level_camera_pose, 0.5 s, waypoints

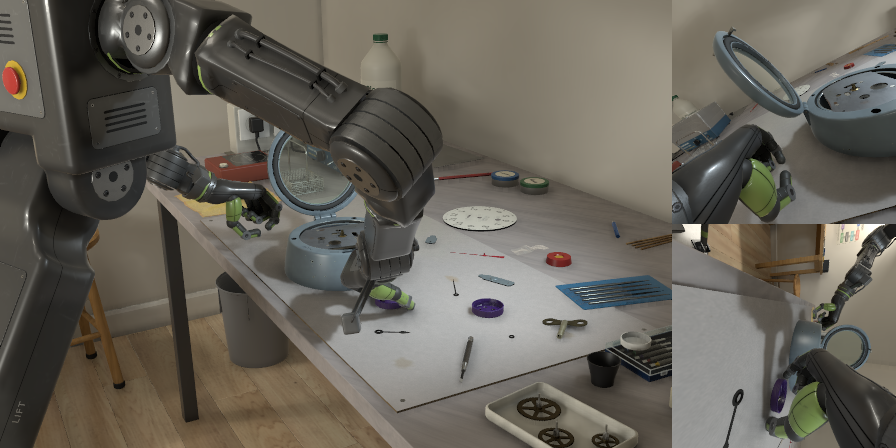R 59 543 1197, 49 68 54, -74 -1 67, 40, tips 13 9 125, 15 84 125, 6 44 75, -10 41 66, -21 39 60. L -154 528 1471, 37 93 -1, -79 31 -53, 3, tips 17 -34 107, 18 -60 107, 6 -43 74, -10 -40 66, -21 -39 59. Base. Camera 554, -1 33 94, 100 4 0
R515636549549568554426499567040t500500500i500500500m500500500r500500500l500500500 L461632618537593499421531447003t500500500i500500500m500500500r500500500l500500500 B500500500

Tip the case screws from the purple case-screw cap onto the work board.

R515635549549569554426499567040t501500500m500499500 Lm500500499
